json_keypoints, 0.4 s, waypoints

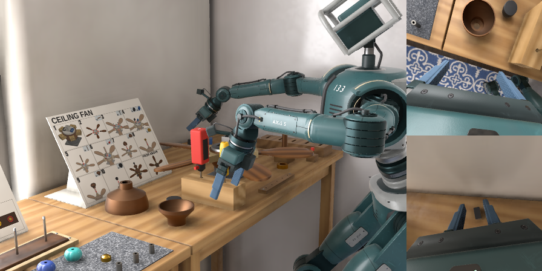R 624 -614 865, 69 -16 -71, -22 -97 0, 40. L 446 297 905, 31 -15 -94, -42 -91 0, 110. Base. Camera 402 1609 1358, 7 -97 -23, -100 -7 -1
{"right": {"points": [541.3, -595.0, 949.4, 630.8, -584.4, 864.7, 617.5, -642.7, 864.5]}, "left": {"points": [409.0, 314.9, 1017.6, 418.9, 238.5, 905.0, 473.9, 356.1, 905.0]}, "base": [0.0, 0.0, 0.000]}

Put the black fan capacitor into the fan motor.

{"right": {"points": [540.1, -594.4, 893.8, 629.4, -583.4, 808.9, 616.6, -641.8, 808.9]}, "left": {"points": [408.9, 314.9, 1017.5, 418.7, 238.5, 904.9, 473.8, 356.2, 904.8]}}
